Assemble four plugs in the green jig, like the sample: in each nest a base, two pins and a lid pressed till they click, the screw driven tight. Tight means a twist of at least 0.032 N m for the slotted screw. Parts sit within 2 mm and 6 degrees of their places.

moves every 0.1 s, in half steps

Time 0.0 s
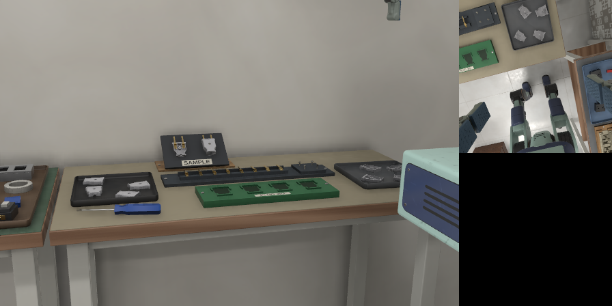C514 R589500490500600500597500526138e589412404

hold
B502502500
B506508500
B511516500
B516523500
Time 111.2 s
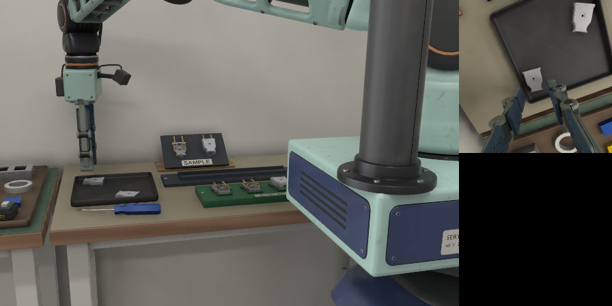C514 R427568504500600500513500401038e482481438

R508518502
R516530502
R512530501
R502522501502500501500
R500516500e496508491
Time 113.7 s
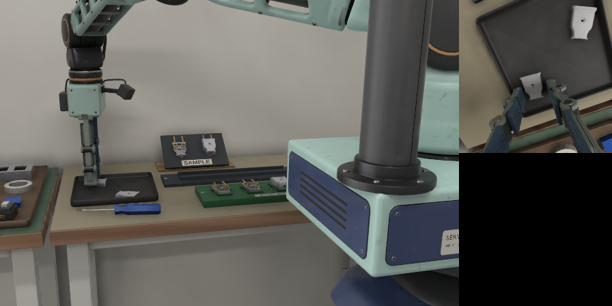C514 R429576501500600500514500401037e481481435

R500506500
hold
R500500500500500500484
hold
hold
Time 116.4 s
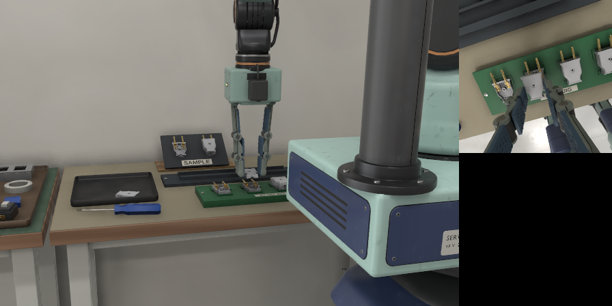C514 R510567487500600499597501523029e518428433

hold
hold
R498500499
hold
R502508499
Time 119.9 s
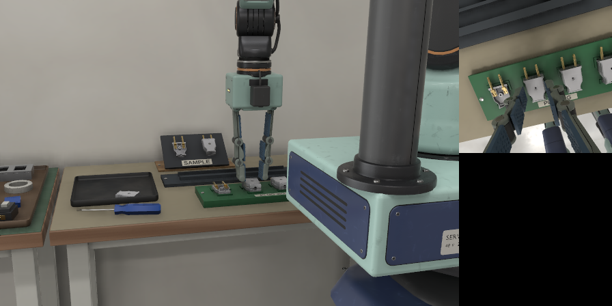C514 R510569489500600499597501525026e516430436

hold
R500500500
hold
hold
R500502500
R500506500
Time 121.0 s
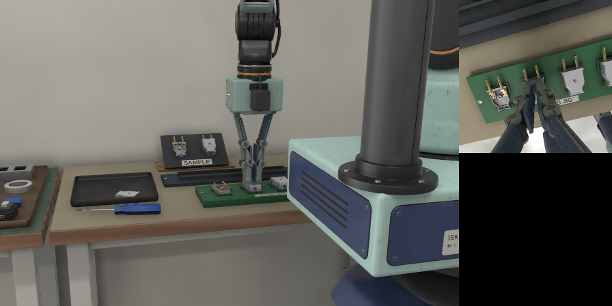C514 R510571489499600500597501525006e516431437

R500522500
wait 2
R500508500
R500494500
R500484500
R496476499502504501500
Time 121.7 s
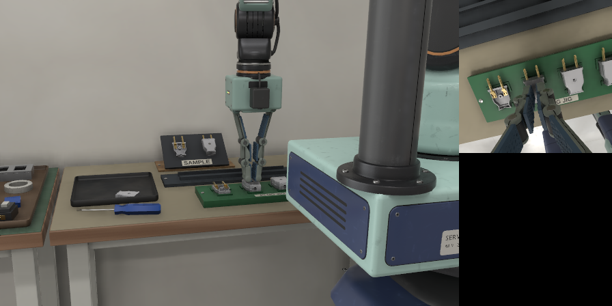C514 R510570489500600499597500526006e516431436

R469472498502514501500
R437470496500530500531
R415476494500558500500
R401484490500582500500
R395492491500592500500e430540451
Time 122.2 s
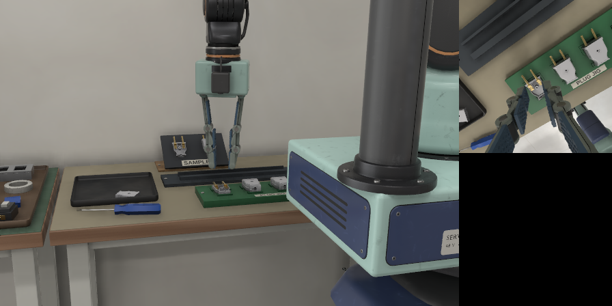C514 R493563487500600500599500484032e508432426

R395498491500594500500e428548452
R395502491502596501500e433554455
R393506490502598501500
R395512491501598502500
R401516492501596502500
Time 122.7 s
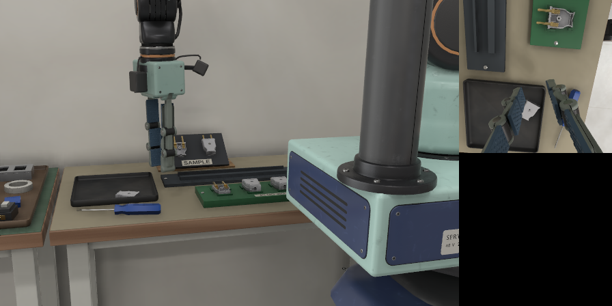C514 R464564485500600500549500413037e490448415

R417518493501596502500
R435520495501592502500
R461518498499570502500e474546489
R480514499499544502500e483530493
R490508499499520502500e495510497
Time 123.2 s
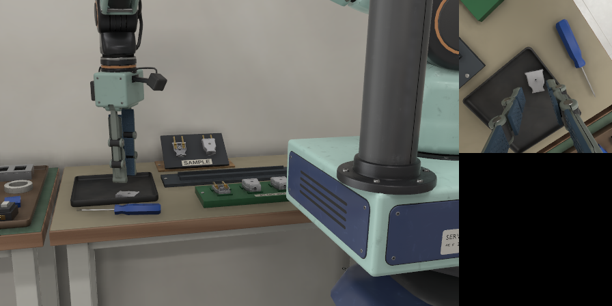C514 R449568483501600499482500402037e481462411

hold
hold
R509518498502500501463
R514534495
R511534497
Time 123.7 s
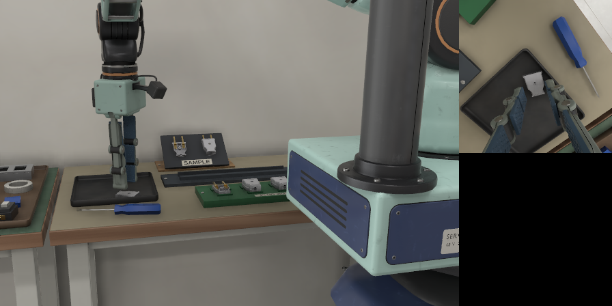C514 R450572483500600500479500402028e481463411

R504522499
R502514501
R500508500
R499504504
R500502506
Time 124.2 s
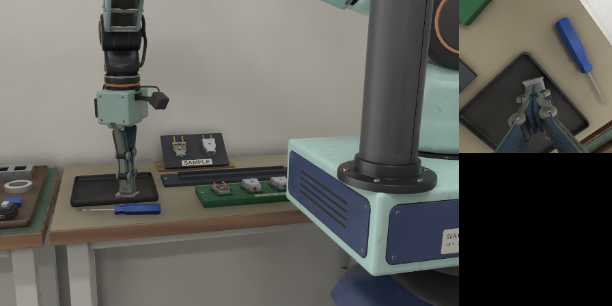C514 R450576483500600500479500402000e480464412

R501502511
R501502513
R501502513
R502500509
R501494504
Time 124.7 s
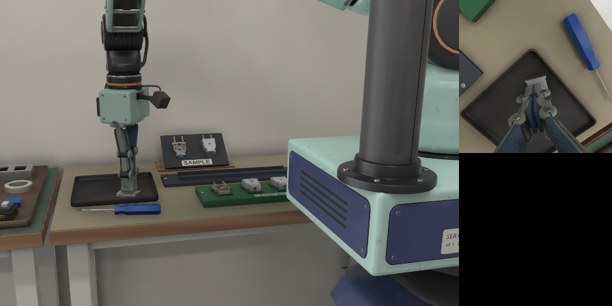C514 R451576486500600500479500402000e480465414

R499482502500500500537
R493470502
R487466503
R489478501
hold
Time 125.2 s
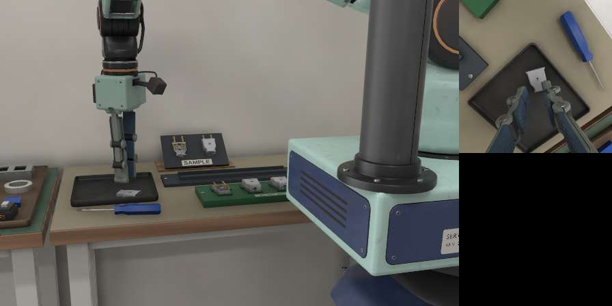C514 R449569486500600500479500402031e481462414

hold
hold
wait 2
R499516496
R500528494
R499530496
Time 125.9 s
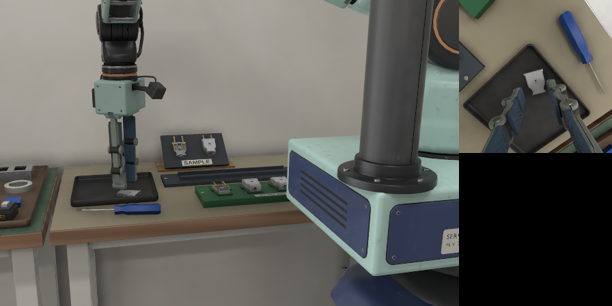C514 R449572485500600500479500402037e481464414

R500522500
R500514500
R500508500
hold
hold
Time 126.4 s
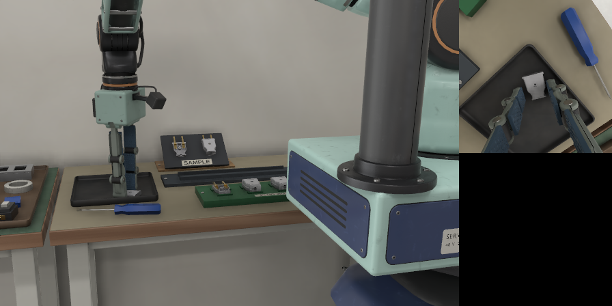C514 R449576485500600500479500402037e480465415

R500500500500500500484
hold
hold
hold
hold
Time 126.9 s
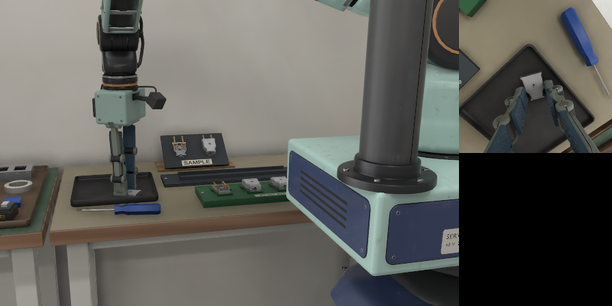C514 R449576485500600500479500402029e480465415

hold
R500484500
R502468499500498500500e505488489
R519460499500486500500
R538460498501470498500
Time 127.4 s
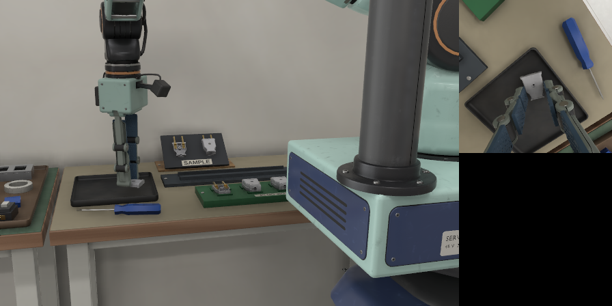C514 R451570485500600501486500401029e482462413

R557464496501444498500
R570472494500420500500
R578482494498408499500
R582488495499406498500e545442518
R582494495499406498500e544446520
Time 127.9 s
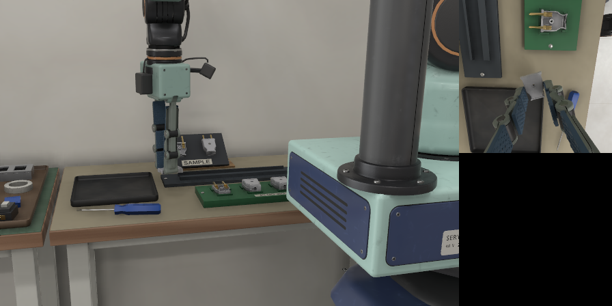C514 R471564484499600501559501419029e493445415

R584498495501404498500e551448526
R584502495501404498500
R582506495499404498500
R567510497499406498500
R554514500499410498500
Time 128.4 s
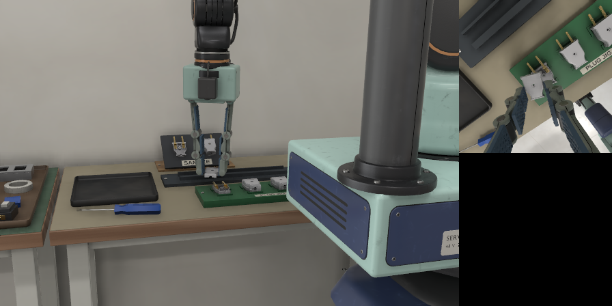C514 R492565483499600500600501495029e507432424

R535512499499432498500
R519510499500456500500
R508506500500478500500
hold
hold
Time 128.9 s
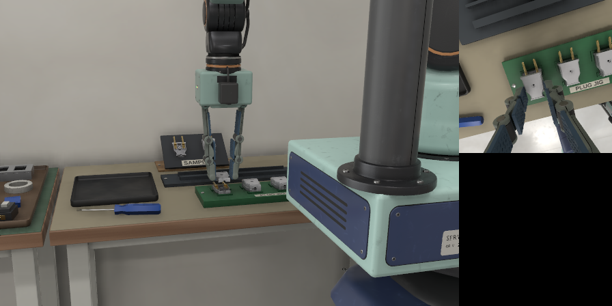C514 R496567483499600500597501523029e512431429

hold
R501510498502500501500
R502518499504500501500
R502516499e491506502
R500510500e492506500
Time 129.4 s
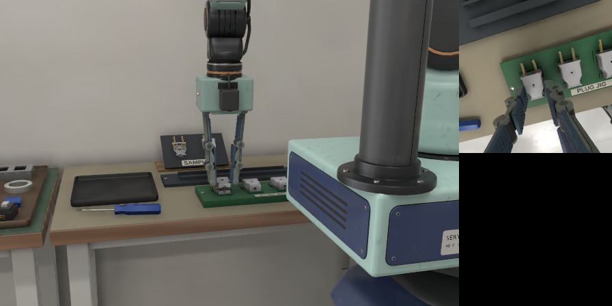C514 R496570483499600501597501523029e511431429

Re496504501
hold
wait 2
R500502500
R500504500
R500506500
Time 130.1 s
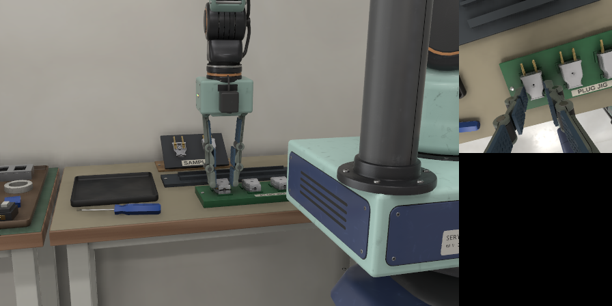C514 R496571483499600501597501523029e510432429

hold
hold
R500502500500500500510
R500502500500500500508
hold
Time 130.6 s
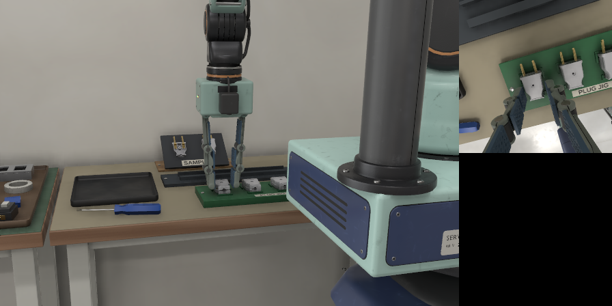C514 R496571483499600501597501523037e510432430

hold
R500498500
R498490508
R496484515
R497488512
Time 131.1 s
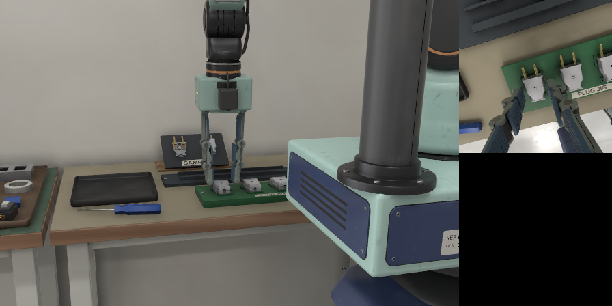C514 R496569485499600502597501523037e510432430

hold
R500500500
R500500500500500500471
hold
hold
hold
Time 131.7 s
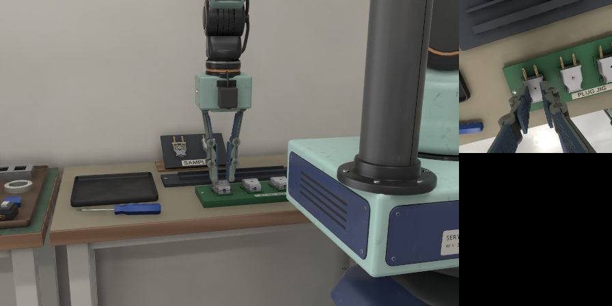C514 R496569485499600501597501523012e510432430

hold
hold
hold
R500506500
R500510500
R500514500
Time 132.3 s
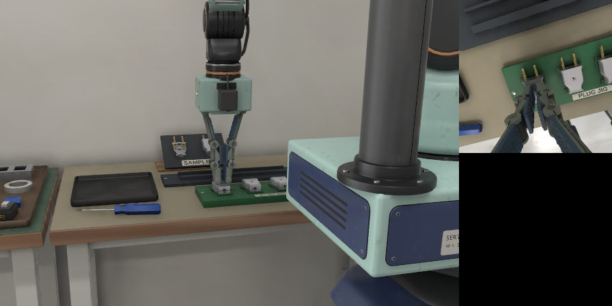C514 R496570485499600501597501523006e510433430

R500514500
R500518500
R500524500
R500524500
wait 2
R500510500
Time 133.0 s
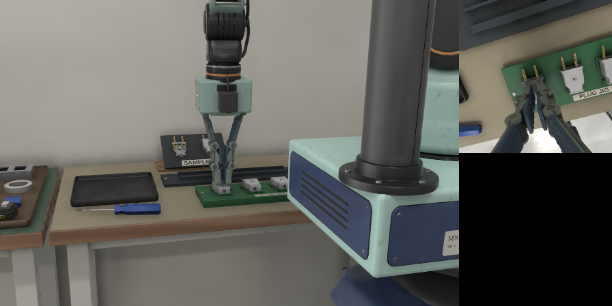C514 R496571485499600502597501523006e510433431

R500496500
R500484500
R503476503
R523472521
R545472543500500500507
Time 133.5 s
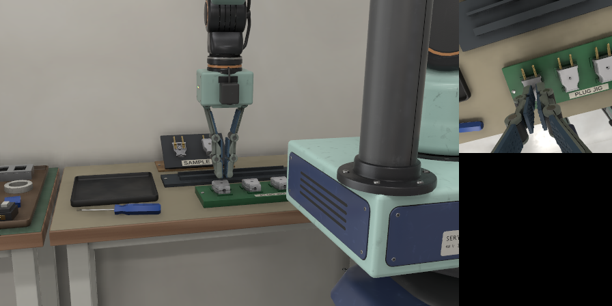C514 R497567486499600502597501523006e512431430

R563476560
R569484566e520504541
R574492571e516510548
R578498572498500499500
R579502575
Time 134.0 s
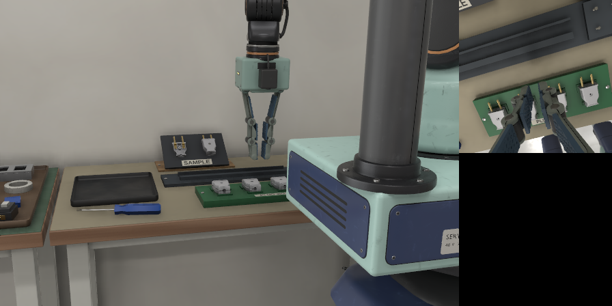C514 R516563504499600501597501523013e519432442

R578506574
R575512569501500498500
R571516566
R559520557
R546520543
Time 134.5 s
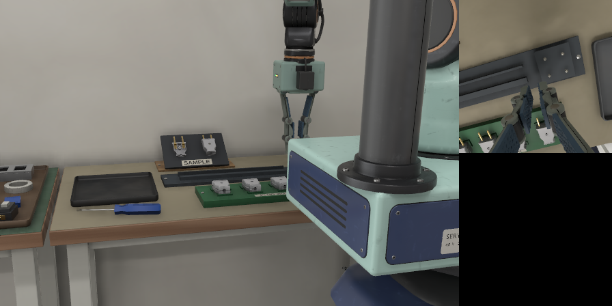C514 R536566523499600500597501523013e526439458

R530516527e504522526
R517512515e498516514
Re498508506
R501502502
hold
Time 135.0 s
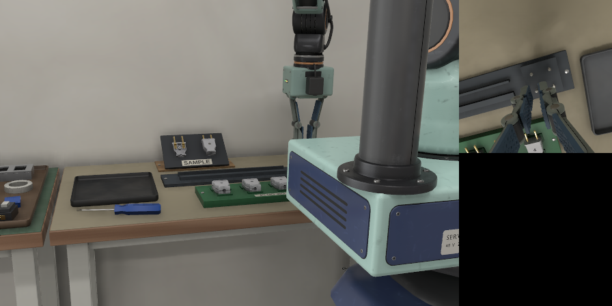C514 R540569527499600500597500523013e527442462

hold
R500512500498498499500
R498520499498496499500
R498524499
R500518500
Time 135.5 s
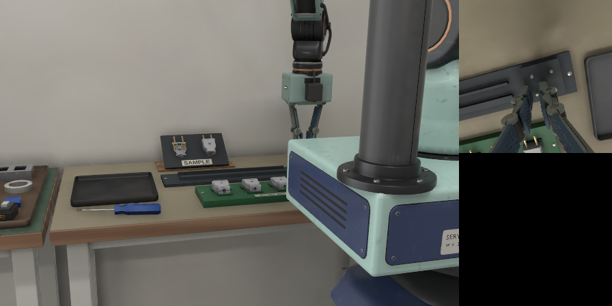C514 R540573527500600499597500525013e527444463

R500510500
R500506500
hold
hold
R500500500500500500487
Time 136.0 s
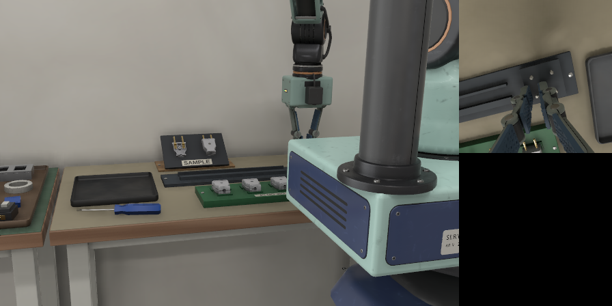C514 R540574527500600500597500525013e527445464

hold
hold
hold
hold
hold
R500486500
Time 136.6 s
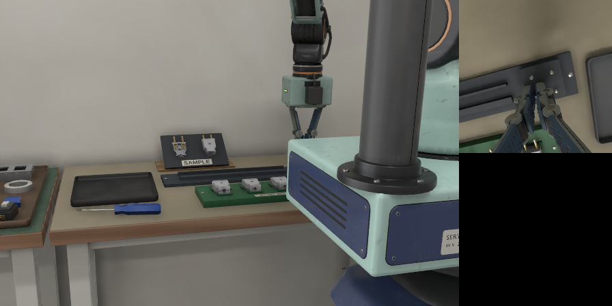C514 R540574527500600500597500525005e527445464

R499472496
R498458470
R497456441
R495464416
R497480402498502499500
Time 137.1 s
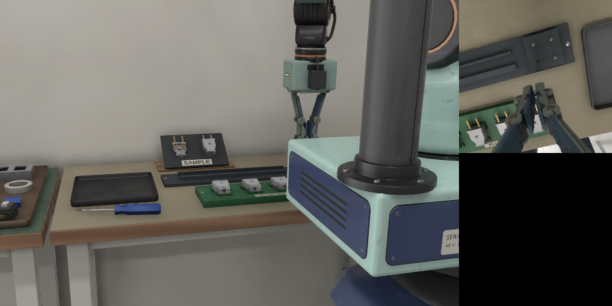C514 R539564513499600501597500525005e528434453

R496496412
R496506431498502499500
R498510454498502499500
R499510473
R499506489
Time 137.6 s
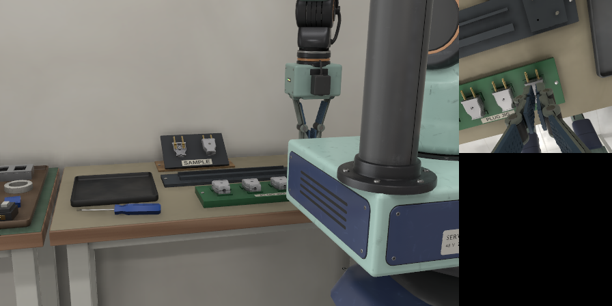C514 R539565499500600500597500523005e529428444

hold
R500500500
hold
R500502500
R498508499
R499516498500498500500
R501516498
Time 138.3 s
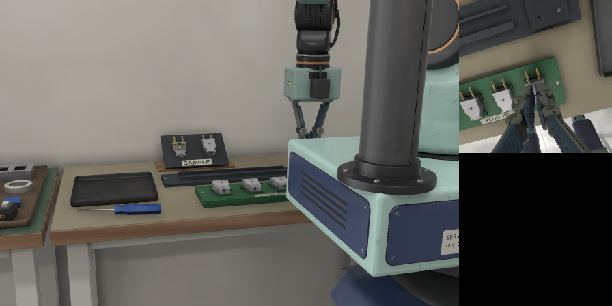C514 R538567498500600499597500524005e529429446

R500510500
R499506502
R499506502
R500504500
hold
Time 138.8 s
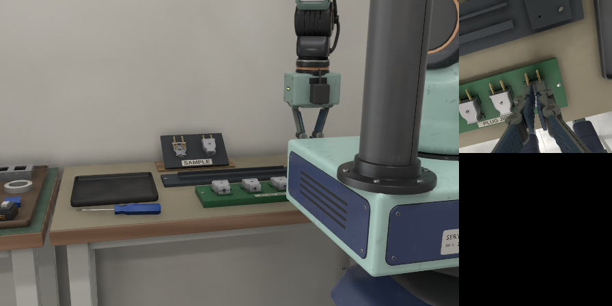C514 R538569499500600500597500524005e529430447

hold
hold
R500504500e491506502
R500508500
R500508500
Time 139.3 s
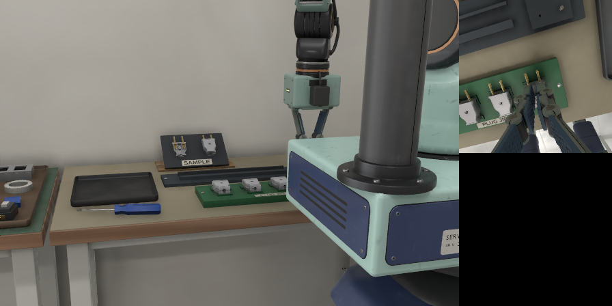C514 R538570498500600500597500524005e528430447

R500506500
hold
hold
hold
R500500500500500500510
R500500500500500500506
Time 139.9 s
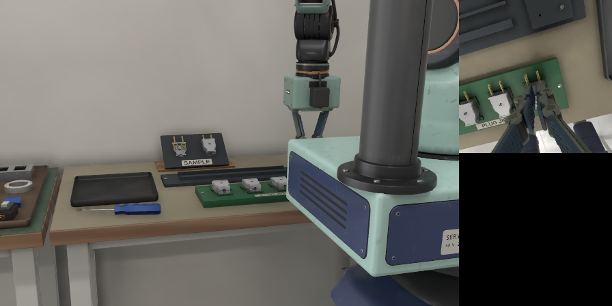C514 R538571498500600500597500524007e528431448

hold
hold
hold
hold
R500490500
R495478497
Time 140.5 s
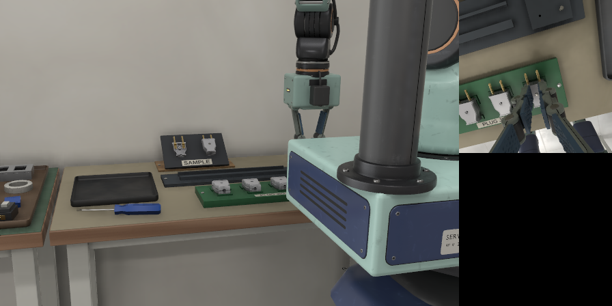C514 R538569498500600500597500524012e528430447

R464470486
R432468476500500500525
R405476467
R394486462
R388496460
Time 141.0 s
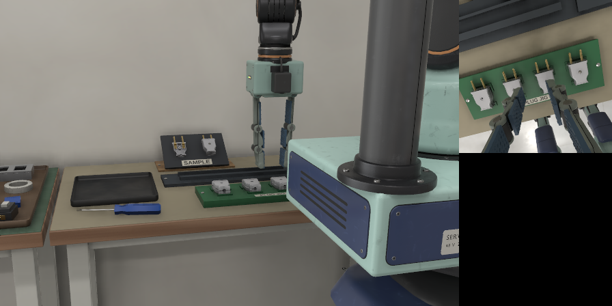C514 R517563490500600500597500524037e522427435

R388500460500500500500e454510455
R408508465
R429514473
R455514484
R475512491
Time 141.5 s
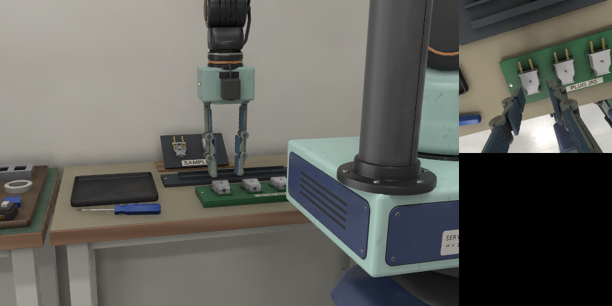C514 R497566483501600500597500524037e512430427

R488506497
hold
hold
hold
hold
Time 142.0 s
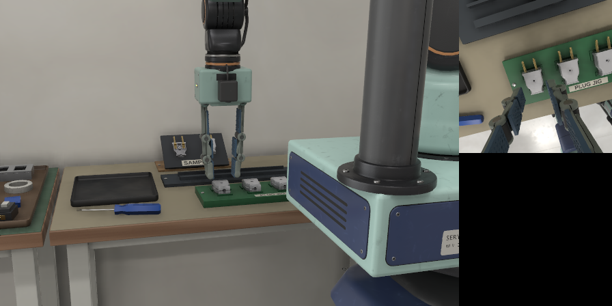C514 R496566483500600500597500524037e511430428

R500512500502502501500
R500524500
R501522498
R500514500
R500506500
